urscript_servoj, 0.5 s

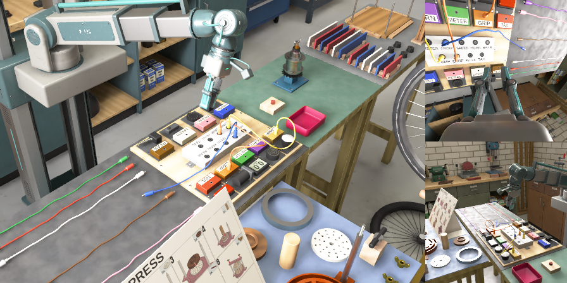R joints -15 105 102 93 -21 -109 2, 663 86 211, 1 -35 -94, 11 -93 34, 20. Torso joints 624. Camera 1369 -743 960, -49 60 -63, 75 66 5
servoj([-0.2630, 1.8346, 0.102, 0.093, -0.3633, -1.8963, 0.0414])
rq_move(202)
set_torso([0.624])

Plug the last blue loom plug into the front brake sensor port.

servoj([-0.1700, 1.7055, 0.119, 0.110, -0.5780, -1.9829, -0.6037])
